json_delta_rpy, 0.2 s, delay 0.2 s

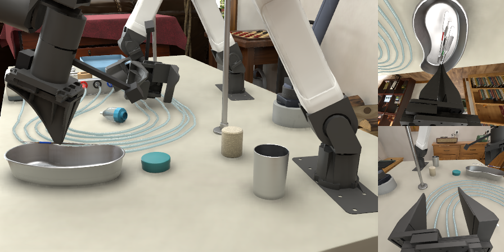R 297 -100 101, -17 97 -16, 96 20 18, 75. L 499 205 71, 37 -10 -93, 29 96 1, 2. Camera 401 846 303, -17 -93 -33, -98 18 0

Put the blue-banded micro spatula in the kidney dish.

{"right": {"position": {"x": 0.0, "y": 0.1, "z": 0.0}}, "left": {"position": {"x": 0.7, "y": 0.2, "z": -0.3}, "rotation": {"roll": 0.0, "pitch": -0.2, "yaw": 0.5}, "grip": 0.00}}
